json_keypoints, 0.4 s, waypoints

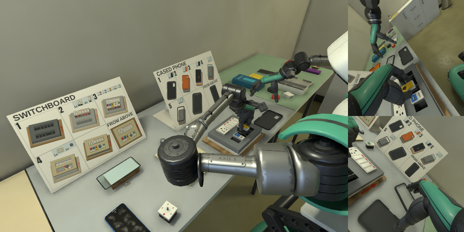R 470 -247 125, 0 0 -100, 94 34 0, 96, tips 15 -12 123, 21 106 124, 4 106 125, -13 107 122, -28 104 102. L 399 -11 102, -1 0 -100, -16 99 0, 17, tips 15 -31 124, 23 -63 125, 6 -63 125, -10 -43 56, -22 -42 51. Camera 17 612 633, 67 -47 -58, -59 -81 -2
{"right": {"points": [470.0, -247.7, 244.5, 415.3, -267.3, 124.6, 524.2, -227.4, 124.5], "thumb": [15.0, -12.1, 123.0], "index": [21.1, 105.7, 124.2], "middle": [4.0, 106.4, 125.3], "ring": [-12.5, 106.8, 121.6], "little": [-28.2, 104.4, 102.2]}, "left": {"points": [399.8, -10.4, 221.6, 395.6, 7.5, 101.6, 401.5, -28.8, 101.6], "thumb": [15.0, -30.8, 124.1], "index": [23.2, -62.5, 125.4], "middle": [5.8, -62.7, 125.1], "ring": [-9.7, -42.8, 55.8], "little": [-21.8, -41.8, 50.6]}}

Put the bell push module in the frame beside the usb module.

{"right": {"points": [469.9, -248.0, 244.4, 415.2, -267.5, 124.4, 524.1, -227.6, 124.4], "thumb": [14.9, -12.0, 123.1], "index": [21.1, 105.6, 124.3], "middle": [3.9, 106.3, 125.3], "ring": [-12.6, 106.7, 121.6], "little": [-28.2, 104.3, 102.2]}, "left": {"points": [401.3, -6.6, 209.8, 397.4, 0.3, 89.6, 400.7, -21.8, 90.3], "thumb": [17.0, -51.4, 117.1], "index": [21.8, -51.8, 122.1], "middle": [5.4, -53.2, 121.3], "ring": [-9.8, -43.0, 55.8], "little": [-21.1, -41.0, 51.2]}}
